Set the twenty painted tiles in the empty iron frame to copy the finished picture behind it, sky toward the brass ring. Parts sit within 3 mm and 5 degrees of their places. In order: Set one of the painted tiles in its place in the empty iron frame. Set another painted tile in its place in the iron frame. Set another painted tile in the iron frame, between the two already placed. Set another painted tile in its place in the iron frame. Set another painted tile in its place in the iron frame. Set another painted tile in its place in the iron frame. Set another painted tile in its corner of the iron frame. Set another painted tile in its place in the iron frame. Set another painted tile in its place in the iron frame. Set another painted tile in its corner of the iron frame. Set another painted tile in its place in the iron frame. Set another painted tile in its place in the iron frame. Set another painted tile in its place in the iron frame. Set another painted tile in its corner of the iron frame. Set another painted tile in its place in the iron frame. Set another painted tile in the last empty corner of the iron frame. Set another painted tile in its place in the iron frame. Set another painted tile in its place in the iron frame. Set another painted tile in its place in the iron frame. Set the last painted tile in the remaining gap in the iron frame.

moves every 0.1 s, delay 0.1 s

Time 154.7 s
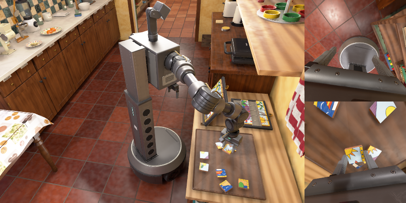C538 R600764454500600500418500557049e554657437 L527800638500600500555500416110e450756636

R549500548500461500500
R549499548500461499500
R549500548500461500500
R548500547500460500500
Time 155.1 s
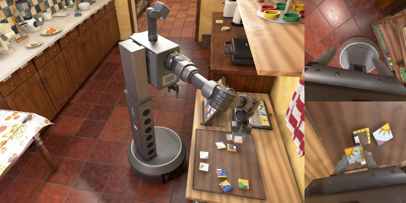C538 R621764474500600501400500502049e575662444 L527800638500600500555500416110e450757636

R549500548500460500500
R549499547500460499500
R550499548500461499500e547511540
R549500547500461499500
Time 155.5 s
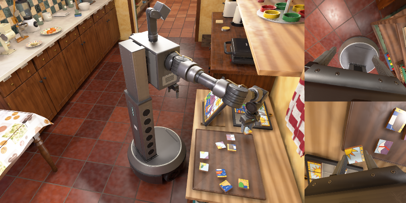C538 R641764492500600501412500452049e594667457 L527800638500600500555500416110e450757636

R548501546500461500500
R543503542500460500500
R538504538500461499500
R529506528500463499500
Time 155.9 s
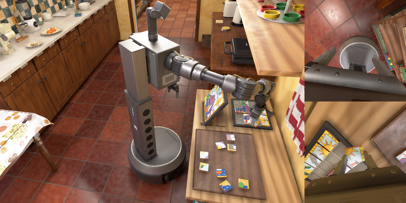C538 R656765505499600501443500418049e609670475 L527800638500600500555500416110e450757636

R520508519500467499500
R510508509500475500500
R503508503500483500500
R500506500500491500500
